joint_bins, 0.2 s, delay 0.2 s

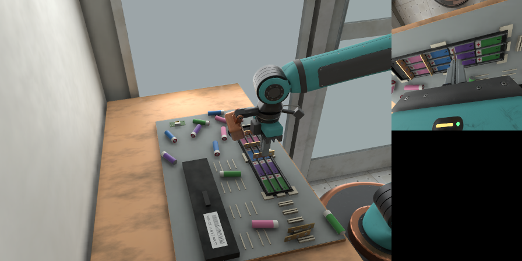R joints 32 -8 113 1 75 -12, 487 -263 65, 0 1 -100, 35 94 1, 1. Camera 993 234 648, -39 -71 -58, -86 51 -6

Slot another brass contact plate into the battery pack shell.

128 128 130 128 126 128 0
